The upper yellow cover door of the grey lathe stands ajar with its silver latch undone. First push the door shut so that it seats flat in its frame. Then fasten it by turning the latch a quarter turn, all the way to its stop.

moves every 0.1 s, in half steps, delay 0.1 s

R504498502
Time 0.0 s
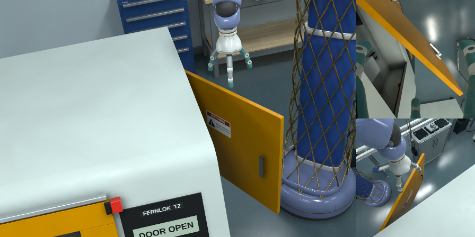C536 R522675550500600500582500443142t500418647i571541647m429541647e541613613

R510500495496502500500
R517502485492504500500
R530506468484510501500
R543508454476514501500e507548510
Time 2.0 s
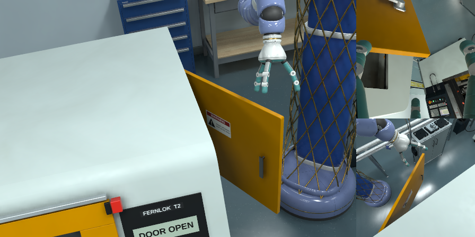C536 R556680524493585448552458425142t500418647i571541647m429541647e567650619

R528520502490512495500e587570487
R526520507490512495500e588564491
R528524506490512495500e584558493
R528524506490512497500e584552495
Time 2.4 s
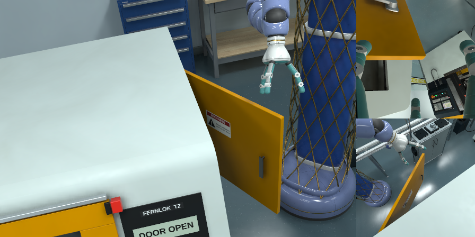C536 R560682524493582443546452425142t500418647i571541647m429541647e580660618

R531528512490514497500e596554501
R533532518488516495500e606558504
R537542526488518495500e619562509
R538544530486520493500e619560517
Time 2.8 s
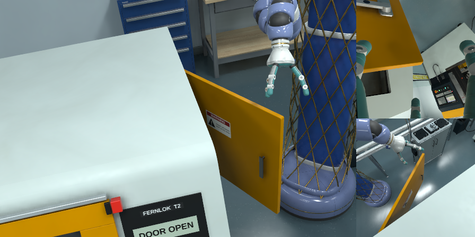C536 R564687526491578439538446425142t500418647i571541647m429541647e595669618

R540554538484522493500e628564525
R539562546482524493500e632566537
R539572554482526493500e635572545
R538586564481526491500
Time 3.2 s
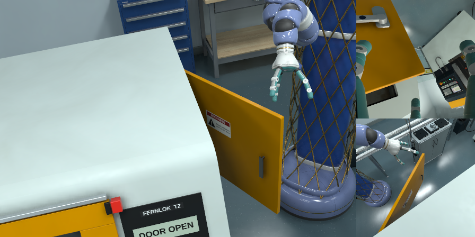C536 R569695532488573433527437427142t500418647i571541647m429541647e614678623

R534596570479528491500
R528602573481528491500
R524598569483526491500
R517586561486524493500
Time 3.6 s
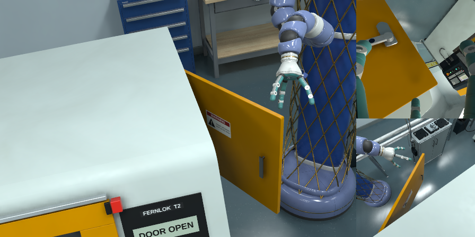C536 R573710542483567427514429431142t500418647i571541647m429541647e631689633

R513572551488520495500e535618546
R510558543490516497500e516616535
R510540532492512498500e504606528
R509526524494508498500e501572522
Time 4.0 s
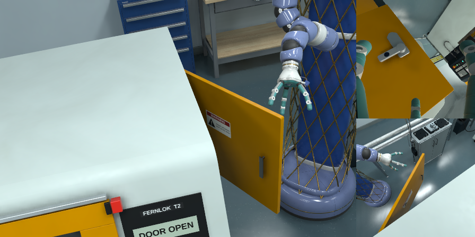C536 R574720549478563426505425435142t500418647i571541647m429541647e636704640

hold
hold
hold
R502498500
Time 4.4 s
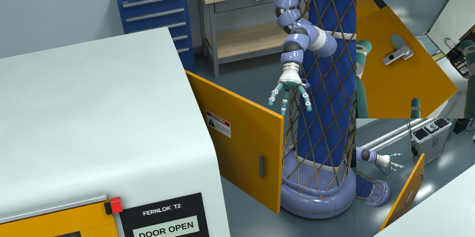C536 R575722550477562425504424436142t500418647i571541647m429541647e636708641

hold
hold
hold
R504498502
R504496502
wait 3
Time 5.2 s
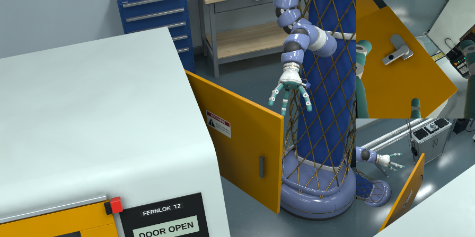C536 R575722550477562425504424436142t500418647i571541647m429541647e637708641

hold
R502504502
R502516502e500518502
R502532502e500536502
R502550502e500554502
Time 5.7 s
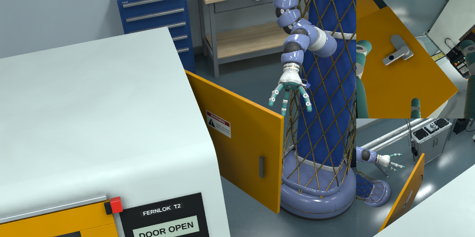C536 R575724550477562425504424436142t500418647i571541647m429541647e636710642

R502566502e502566504
R504570502e502568504
R502570502e502568504
R504566502e502566502
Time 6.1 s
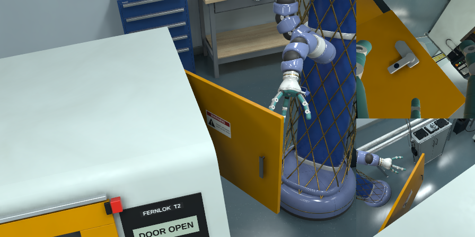C536 R575734550477562425504424436142t500418647i571541647m429541647e637720642

R502564502e500566502
R502562502e500566500
R502562502e500564500
R504560502e500564500
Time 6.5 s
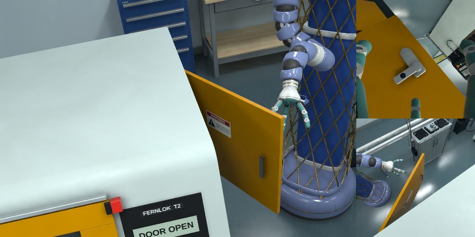C536 R575744550477562425504424436142t500418647i571541647m429541647e636730642

R504558502e502560500
R502548500e500554496
R502532500e500540496
Re500522496
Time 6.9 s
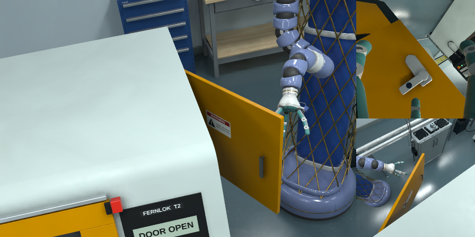C536 R575752550477562425504424436142t500418647i571541647m429541647e637738642

R502504502
hold
hold
hold
R487500491
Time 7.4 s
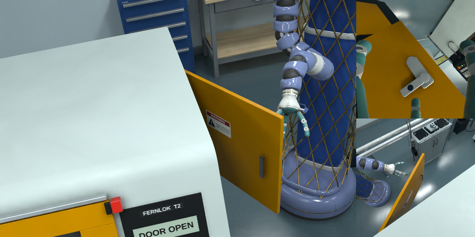C536 R575753550477562425504424436142t500418647i571541647m429541647e637739641

R471498478
R450498459
R435496448498500500500
R433496440494504498500
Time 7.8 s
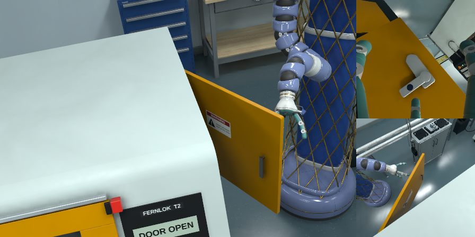C536 R569753545477562425504424435142t500418647i571541647m429541647e630739637

R435496440490510497500
R445498439488514493500
R447496439483516491500
R444496431479518491500
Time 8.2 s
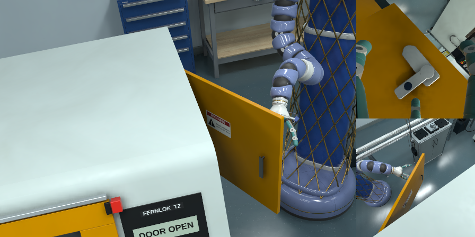C536 R559752535473559424498421439142t500418647i571541647m430540647e620739632

R436494425475522489500
R423492416473526487500
R415490415471528486500
R409490415469528486500
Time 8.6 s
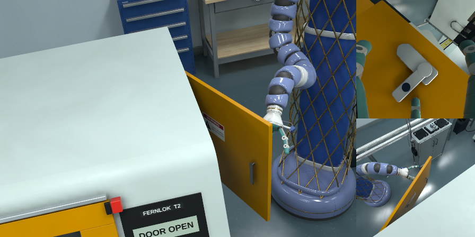C536 R548751523466551421486414450142t500418647i571541647m430540647e609741628

R403490419467528486500
R402490425469528486500
R402488429469528488500
R407488441473524487500
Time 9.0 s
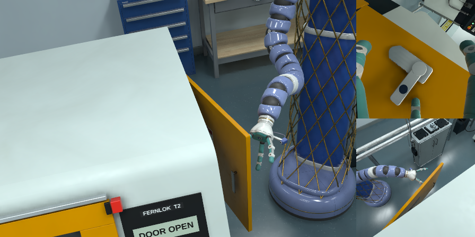C536 R533750511457542420474409467142t500418647i571541647m430541647e594743622

R417490451475522489500
R428488462479518491500
R440490469482516493500
R451490477486512495500
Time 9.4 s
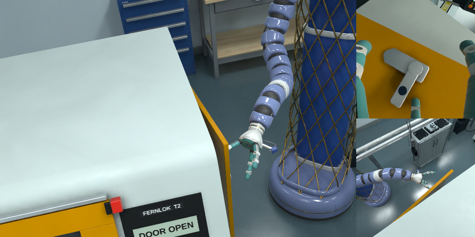C536 R521748504450535421466408480142t500418647i571541647m429541647e583743618

R459492482
R469494488494504496500
R474496493
R480496497
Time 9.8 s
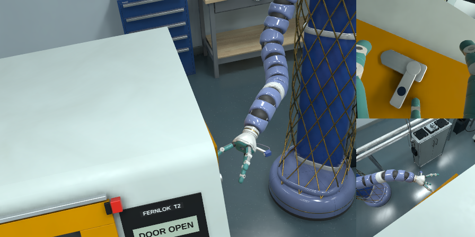C536 R515748501448533421464408486142t500418647i571541647m429541647e578742616

R484498499
R488498499
R490498497
R490498497
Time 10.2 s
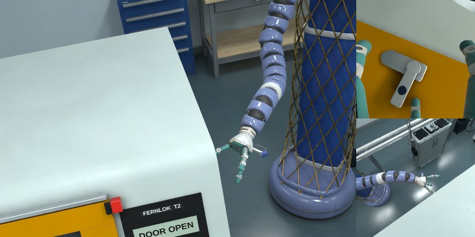C536 R512748501448533421464408486142t500418647i571541647m429541647e575741616

R490498497
hold
Rm499500500
hold
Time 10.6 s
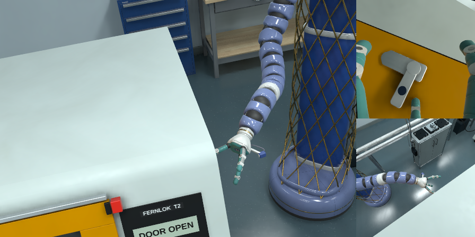C536 R511748500448533421464408486142t500418647i571541647m429541647e574741615

hold
R500498502
R494498500
R490498499
R486498499m499501499
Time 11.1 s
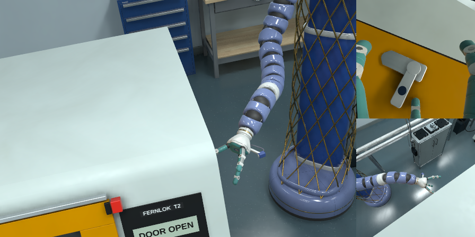C536 R510748501448533421464408486142t500418647i571541647m430540647e573741615

R504498500
hold
Rm497503498
Rm497502499
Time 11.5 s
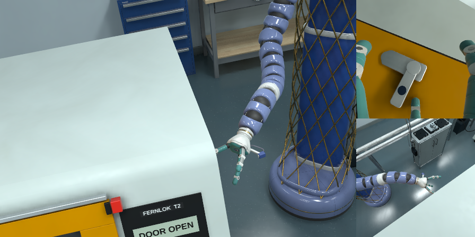C536 R510748500447533422464408486142t500418647i571541647m430541647e573741615

hold
hold
R512498503m498502499
R522500505
R526510505
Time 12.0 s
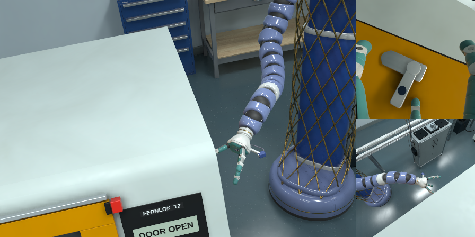C536 R511748501448533421464408486142t500418647i571541647m428542646e574741616

R524520503m501499500
R516528503
R508536506
R504544506
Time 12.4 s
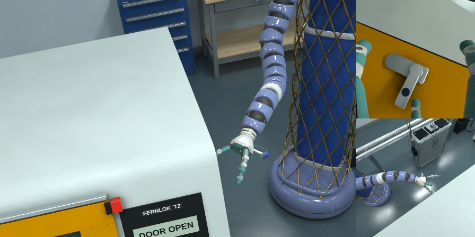C536 R514751501448533421464408486142t500418647i571541647m429541646e576744616

R500552504
R502558498
R502560492m500497501
R505558482
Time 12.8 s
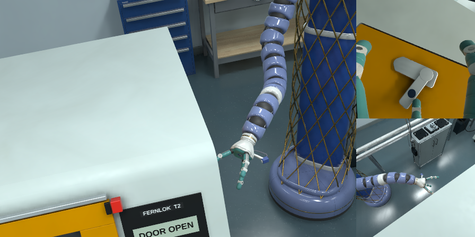C536 R514758501448533421464408486142t500418647i571541647m429543646e576748617

R505554476
R504548470m501496501
R508540465m501495502
R508532465500498500500
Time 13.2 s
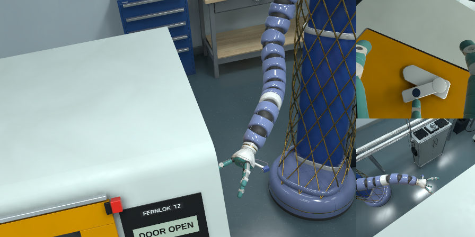C536 R514767498447533422464408486142t500418647i571541647m428543646e575750614

R508520467
R506516472m503496502
R507514474m504497502
R507506476m505497502
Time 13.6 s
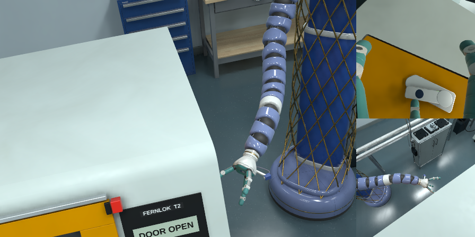C536 R515771493447533421464408486142t500418647i571541647m426541646e574748611

R503498478m506497502
hold
Rm505499501
hold
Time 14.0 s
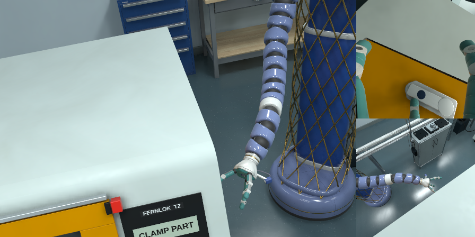C536 R515771489448532421464408486142t500418647i571541647m427538646e573746608

Rm507501502
hold
Rm507502502
Rm508502502
R502498508
R501498520m509502503
R508494536
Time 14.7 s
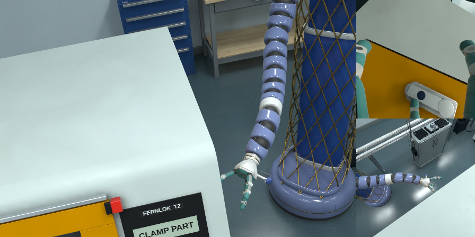C536 R515771490448533421464408486142t500418647i571541647m428540646e573747609

R519490549m506502502
R535482562m501500500
R552480571m495500499
R564480571m494499498
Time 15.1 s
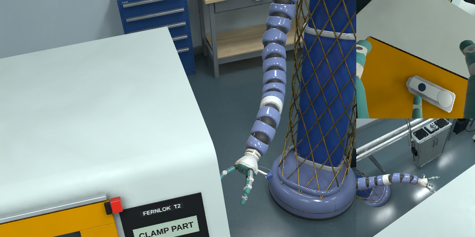C536 R518770497449533421464408485142t500418647i571541647m435542648e579753616

R566476566
R561478557
R555482547
R546488536
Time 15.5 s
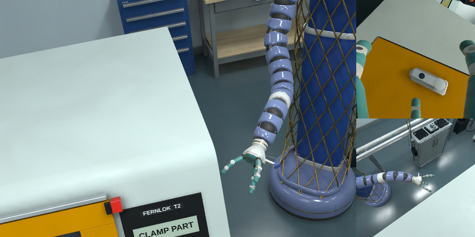C536 R527767506449533421464408485142t500418647i571541647m430541647e590757623

R537486524
R525492517
hold
hold
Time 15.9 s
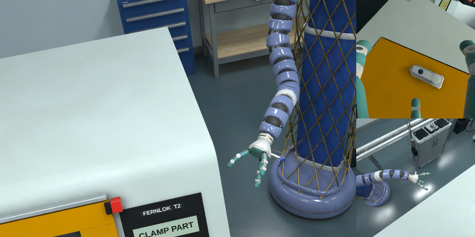C536 R532765510448533421464408485142t500418647i571541647m429541647e595759625

hold
hold
hold
hold
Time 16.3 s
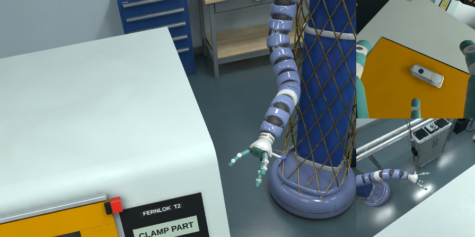C536 R533765510448533421464408485142t500418647i571541647m429541647e596759625

hold
hold
hold
hold
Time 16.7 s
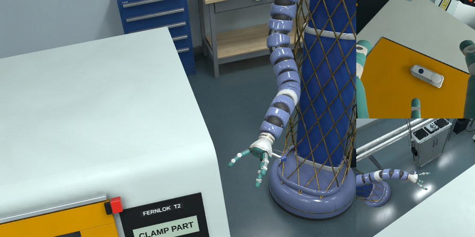C536 R533765510448533421464408485142t500418647i571541647m429541647e596759625

hold
hold
hold
hold
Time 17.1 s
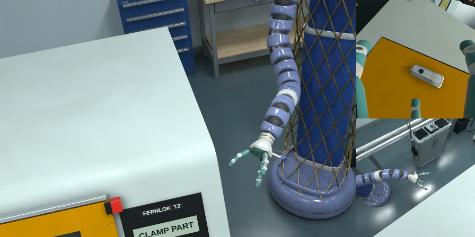C536 R533765510448533421464408485142t500418647i571541647m429541647e596759625

done
